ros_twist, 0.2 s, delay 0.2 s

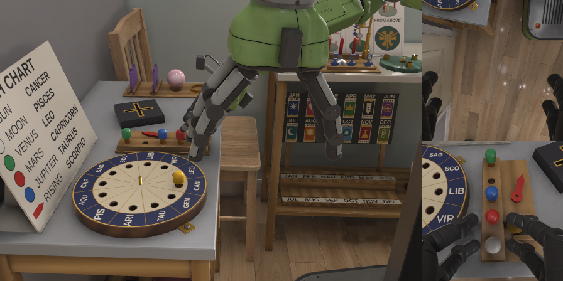R 490 -119 61, 62 -12 -78, -19 -98 0, 33, tips 18 -24 147, 18 24 147, -18 24 146, -18 -24 147. L 453 312 254, 5 -6 -100, -100 2 -6, 126, tips 18 74 147, 18 -74 147, -18 -74 147, -18 74 147. Camera 563 709 474, -12 -87 -47, -99 13 0

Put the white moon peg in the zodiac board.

right_twist: {linear: {x: 0.000, y: -0.002, z: -0.003}, angular: {x: 0.00, y: 0.00, z: 0.00}}
right_gripper: {position: 0.030}
right_thumb: {thumb_x: 0.000, thumb_y: 0.015, thumb_z: 0.000}
right_index: {index_x: 0.000, index_y: -0.012, index_z: 0.000}
right_middle: {middle_x: 0.000, middle_y: -0.013, middle_z: 0.000}
right_ring: {ring_x: 0.000, ring_y: 0.011, ring_z: 0.000}
left_twist: {linear: {x: 0.000, y: 0.000, z: 0.000}, angular: {x: 0.00, y: 0.00, z: 0.00}}
left_gripper: {position: 0.126}
left_thumb: {thumb_x: 0.000, thumb_y: 0.000, thumb_z: 0.000}
left_index: {index_x: 0.000, index_y: 0.000, index_z: 0.000}
left_middle: {middle_x: 0.000, middle_y: 0.000, middle_z: 0.000}
left_ring: {ring_x: 0.000, ring_y: 0.000, ring_z: 0.000}
